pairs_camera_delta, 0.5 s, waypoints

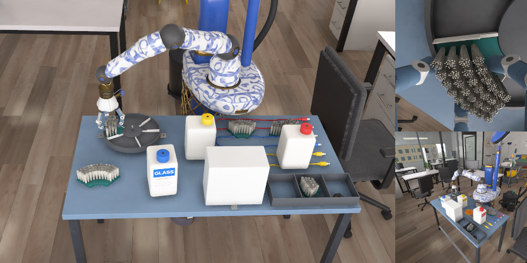R -387 -37 1921, -5 77 64, 40 60 -69, 60, tips 0 -37 147, 35 21 147, -32 19 146. Base. Camera 1272, 6 -77 -63

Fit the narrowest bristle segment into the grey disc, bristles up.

position x=+33 y=-97 z=-98 rotation rx=+0.6 ry=-7.0 rz=-5.3 grip=+12 thumb thumb_x=+0 thumb_y=-7 thumb_z=+0 index index_x=+4 index_y=+1 index_z=+0 middle middle_x=-6 middle_y=+4 middle_z=+0 | base forward=+0 left=+0 turn_left=+0.0
